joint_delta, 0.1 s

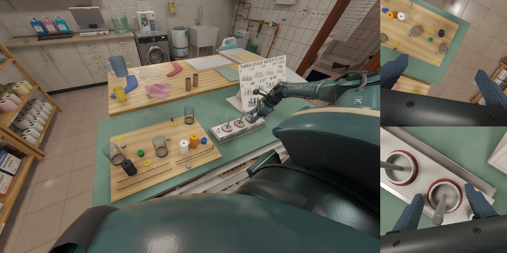R joints 89 86 -125 58 -45 54 -82, 358 -661 57, 30 19 -93, 57 -82 2, 67. L joints 150 3 -120 56 151 -108 47, 416 29 569, 0 0 -100, 0 100 0, 110. Torso joints 492. Base. Head -34 46. Camera 96 -45 561, 57 -39 -72, -57 -82 0

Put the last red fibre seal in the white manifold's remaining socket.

R504502502504490502507500 L500500500499500500500500 B500500500 E501499
